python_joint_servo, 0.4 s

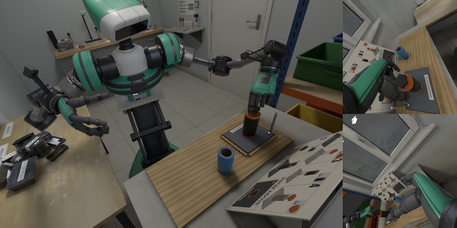R joints 21 60 8 133 -96 49 -85, 469 -148 344, 17 98 -12, 95 -19 -24, 96, tips 15 -12 123, 21 106 124, 4 106 125, -13 107 122, -28 104 102. L joints 48 58 -9 87 90 -96 -45, 509 382 178, -1 -1 -100, -53 85 0, 45, tips 15 -6 125, 15 -88 126, 6 -43 74, -10 -40 66, -21 -39 60. Torso joints 228. Camera 909 -77 591, -77 22 -60, 36 92 -13
right.servo_j([0.364, 1.049, 0.139, 2.320, -1.684, 0.853, -1.483])
right.gripper.move(0.096)
right.move_thumb(0.015, -0.012, 0.123)
right.move_index(0.021, 0.106, 0.124)
right.move_middle(0.004, 0.106, 0.125)
right.move_ring(-0.013, 0.107, 0.122)
right.move_little(-0.028, 0.104, 0.102)
left.servo_j([0.836, 1.012, -0.161, 1.515, 1.567, -1.680, -0.789])
left.gripper.move(0.045)
left.move_thumb(0.015, -0.006, 0.125)
left.move_index(0.015, -0.088, 0.126)
left.move_middle(0.006, -0.043, 0.074)
left.move_ring(-0.010, -0.040, 0.066)
left.move_little(-0.021, -0.039, 0.060)
torso.move(0.228)

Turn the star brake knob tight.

right.servo_j([0.367, 1.049, 0.136, 2.319, -1.684, 0.853, -1.483])
left.servo_j([0.638, 1.108, -0.057, 1.743, 1.414, -1.476, -0.307])
left.gripper.move(0.038)
left.move_thumb(0.015, -0.011, 0.125)
left.move_index(0.014, -0.083, 0.126)
left.move_middle(0.006, -0.044, 0.074)
left.move_ring(-0.010, -0.040, 0.065)
